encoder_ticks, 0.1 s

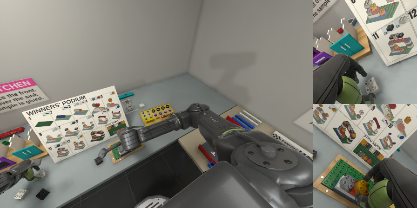R joints 55 29 -86 115 20 -87 83, 425 -46 862, 0 -1 -100, 100 4 0, 17, tips 15 25 124, 15 69 125, 7 45 63, -10 43 56, -22 42 51. L joints 72 62 -106 94 34 -41 77, 515 367 818, 0 0 -100, -98 -20 0, 26, tips 15 -19 124, 15 -75 125, 6 -44 74, -10 -40 66, -21 -39 59. Torso joints 468. Base. Camera 94 -39 1441, 62 -36 -70, -50 -87 0
2674,2375,1073,3360,2275,1055,2993,17,15,25,124,15,69,125,7,45,63,-10,43,56,-22,42,51,2868,2755,838,3117,2440,1583,2927,26,15,-19,124,15,-75,125,6,-44,74,-10,-40,66,-21,-39,59,468,0,0,2048

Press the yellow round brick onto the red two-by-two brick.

2673,2374,1073,3363,2275,1052,2994,26,15,16,124,15,77,125,7,44,66,-10,42,58,-22,41,52,2853,2746,833,3102,2417,1597,2949,20,15,-23,124,15,-71,125,6,-44,74,-10,-40,67,-21,-39,59,467,0,0,2048
